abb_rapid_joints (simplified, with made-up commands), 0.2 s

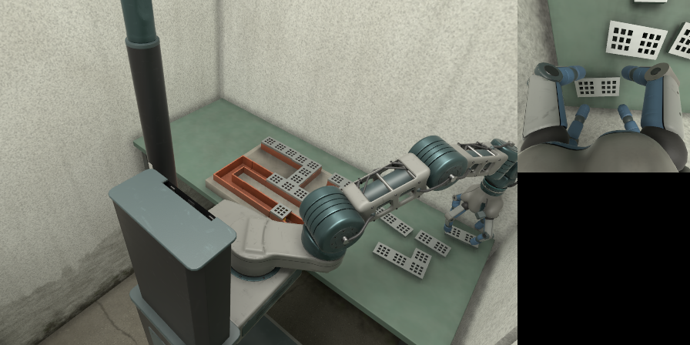R joints 55 -26 59 51 -2 72 -78, 617 -379 60, -1 2 -100, 63 78 1, 87, tips 0 -53 157, 53 0 157, 0 53 157, -53 0 157. Torso joints 565. Base. Camera -361 -329 857, 59 47 -66, 66 -75 6
MoveAbsJ [54.7,-26.4,58.6,50.7,-1.6,71.5,-77.6], v10, fine, tool0;
g_MoveTo 87.4;
Set_thumb [0.0,-53.4,157.1];
Set_index [52.9,0.0,157.2];
Set_middle [0.0,53.1,157.1];
Set_ring [-53.0,0.0,157.2];
Set_torso [565.0];
Set_base [0.0,0.0,0.0];

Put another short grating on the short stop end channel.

MoveAbsJ [52.1,-23.1,63.4,45.2,-0.5,71.4,-80.5], v150, fine, tool0;
g_MoveTo 88.0;
Set_index [53.2,0.0,157.2];
Set_middle [0.0,53.4,157.2];
Set_ring [-53.3,0.0,157.3];
